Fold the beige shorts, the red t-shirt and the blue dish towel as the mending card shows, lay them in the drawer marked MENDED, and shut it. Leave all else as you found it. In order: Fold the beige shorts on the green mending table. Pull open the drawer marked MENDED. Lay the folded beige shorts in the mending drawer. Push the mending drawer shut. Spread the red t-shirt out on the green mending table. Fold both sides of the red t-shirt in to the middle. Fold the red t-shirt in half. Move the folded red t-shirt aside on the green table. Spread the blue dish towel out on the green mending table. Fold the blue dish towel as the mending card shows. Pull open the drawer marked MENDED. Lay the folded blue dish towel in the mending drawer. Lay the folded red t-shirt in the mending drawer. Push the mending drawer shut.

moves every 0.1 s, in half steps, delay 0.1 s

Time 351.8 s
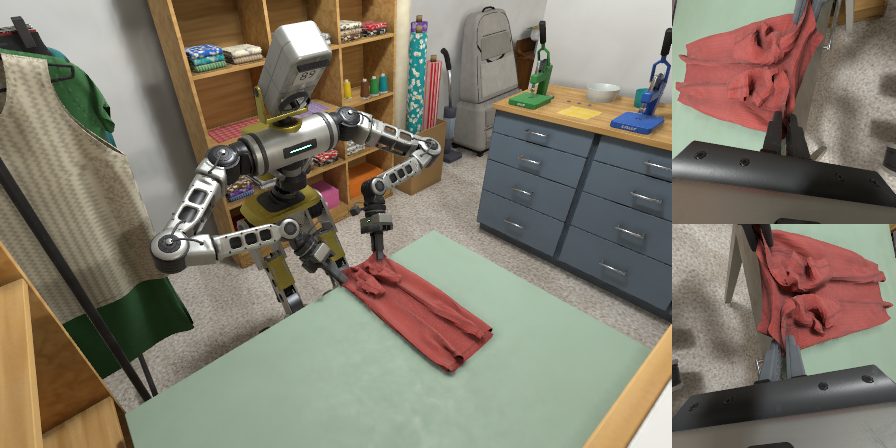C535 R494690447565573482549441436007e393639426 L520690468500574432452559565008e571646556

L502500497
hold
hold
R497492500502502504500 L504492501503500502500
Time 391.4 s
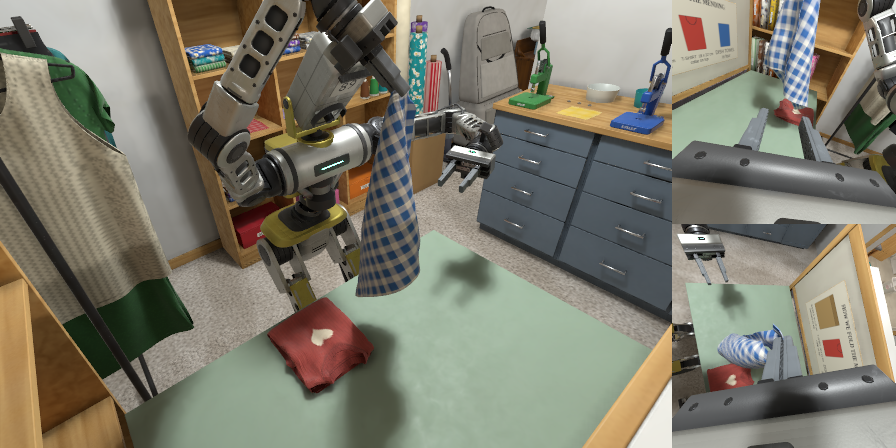C535 R524550403563576489551447432002e445564410 L562621451436521426424500565044e592621563

E487435
E483414
E482414
E487436
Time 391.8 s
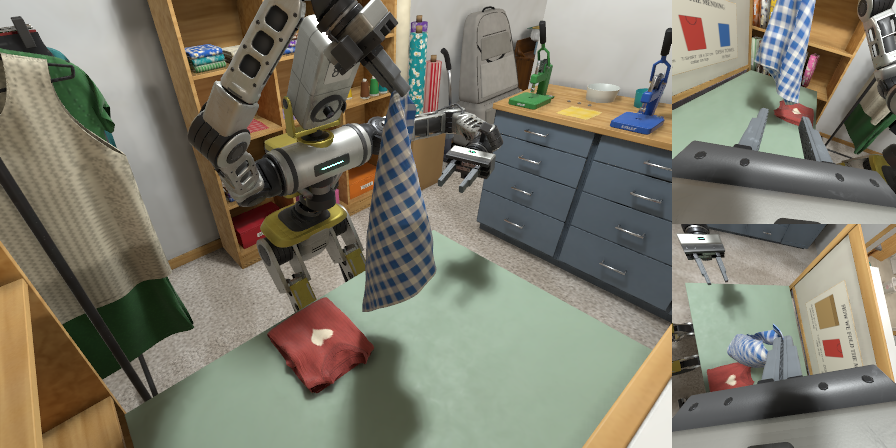C535 R524550403563576489551447432002e445564410 L562621451436521426424500565044e592621563

hold
hold
hold
hold
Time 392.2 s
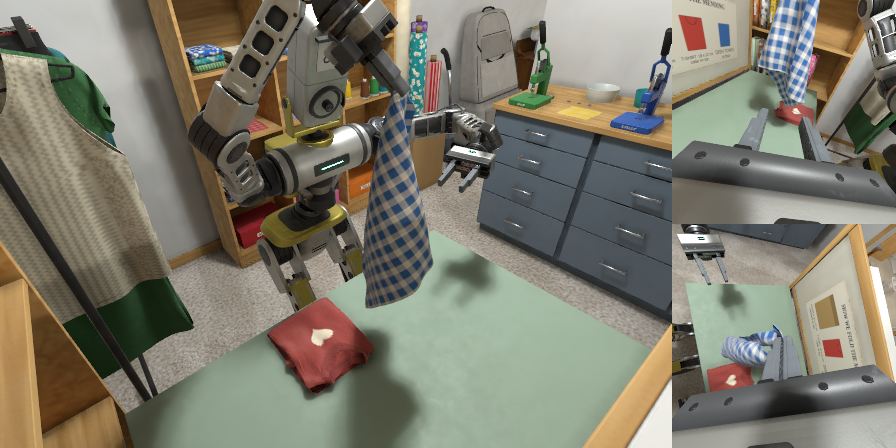C535 R524550403563576489551447432002e445564410 L562621451436521426424500565044e592621563

hold
hold
hold
hold
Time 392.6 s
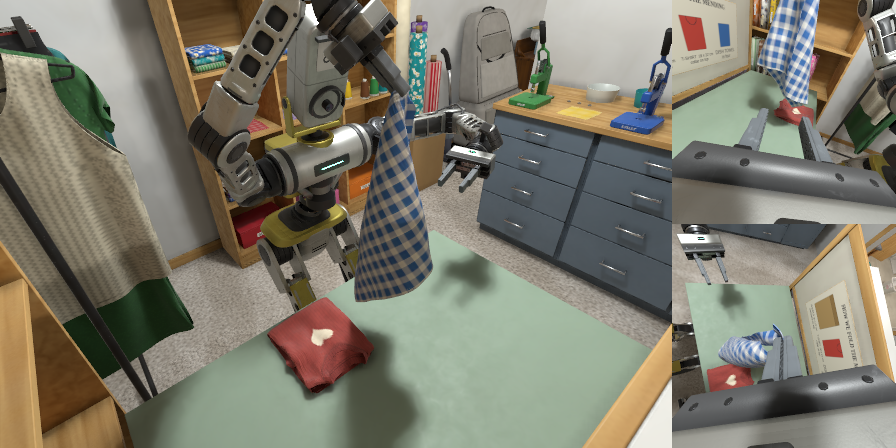C535 R524550403563576489551447432002e445564410 L562621451436521426424500565044e592621563

hold
hold
hold
hold
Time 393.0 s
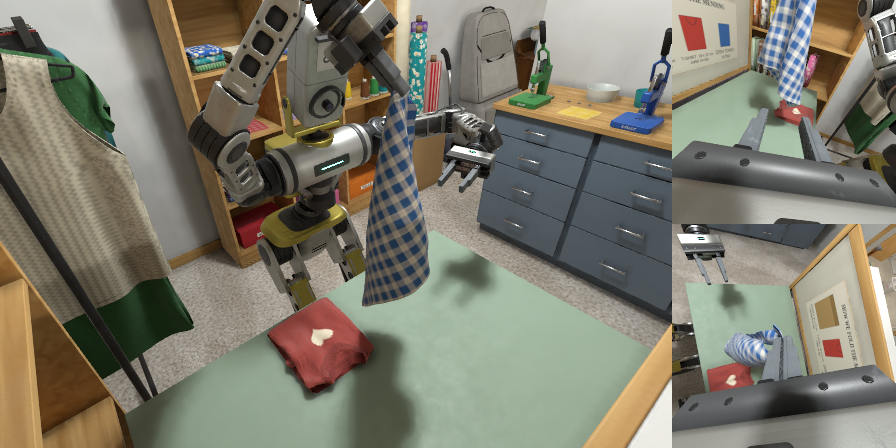C535 R524550403563576489551447432002e445564410 L562621451436521426424500565044e592621563

hold
hold
hold
hold
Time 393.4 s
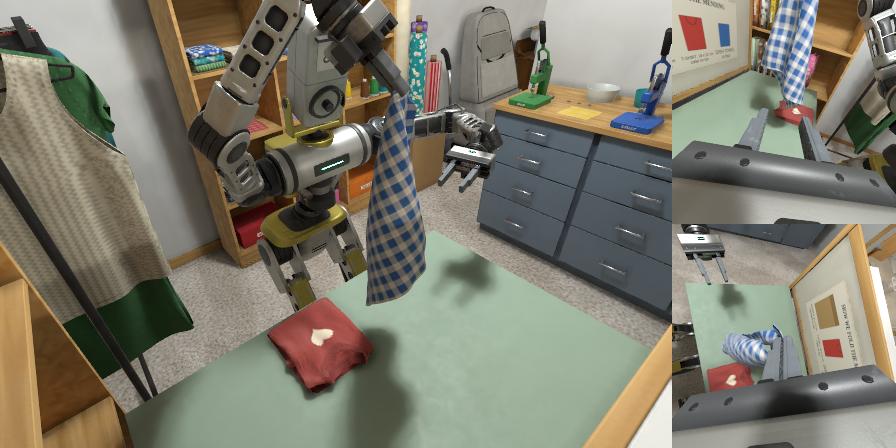C535 R524550403563576489551447432002e445564410 L562621451436521426424500565044e592621563

hold
hold
hold
hold
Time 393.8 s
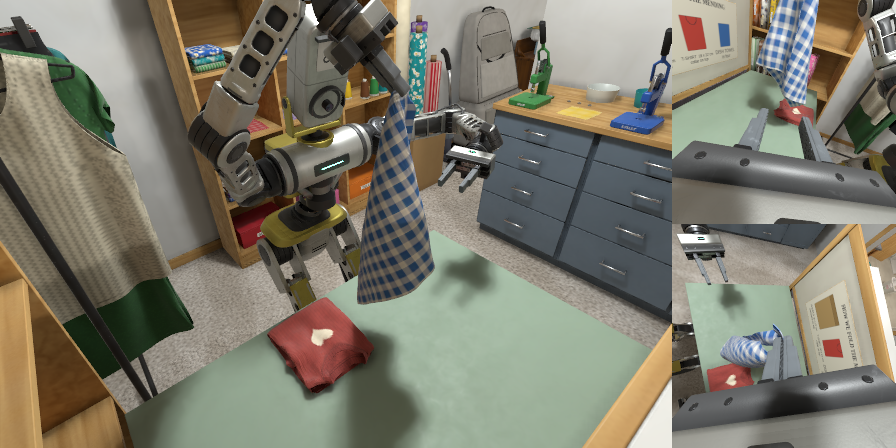C535 R524550403563576489551447432002e445564410 L562621451436521426424500565044e592621563

hold
hold
hold
hold
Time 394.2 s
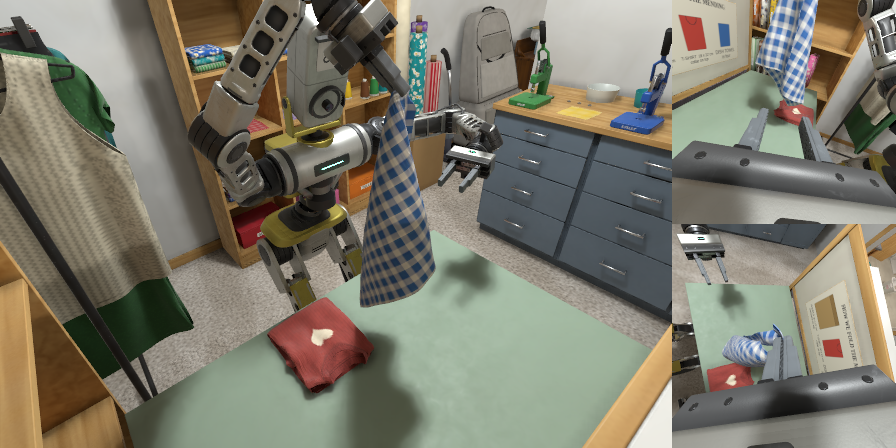C535 R524550403563576489551447432002e445564410 L562621451436521426424500565044e592621563

hold
hold
hold
hold
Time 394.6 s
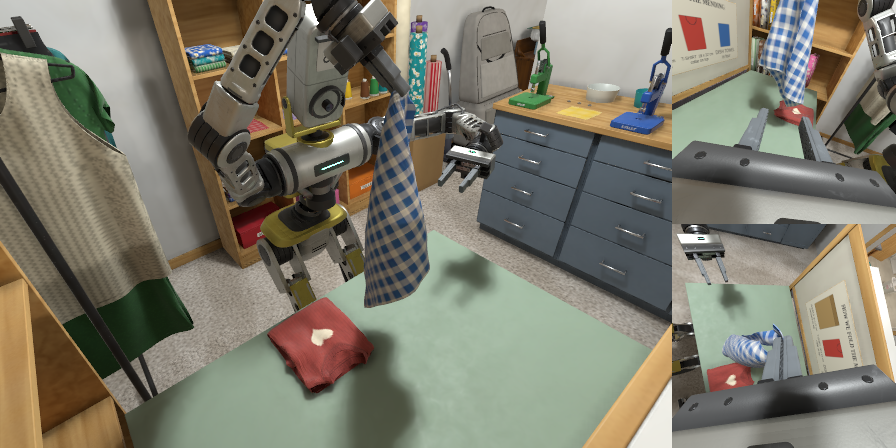C535 R524550403563576489551447432002e445564410 L562621451436521426424500565044e592621563

hold
hold
hold
hold
